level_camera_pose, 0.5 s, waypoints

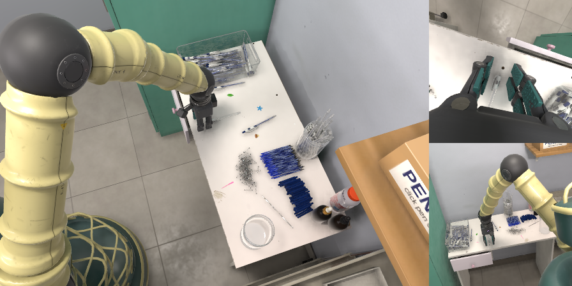R -39 966 499, 0 100 0, -31 0 95, 38. Camera 1719, 0 92 39, 100 0 0
R490742375500600500469500595038

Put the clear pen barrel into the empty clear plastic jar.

R491746375500600500469500595033
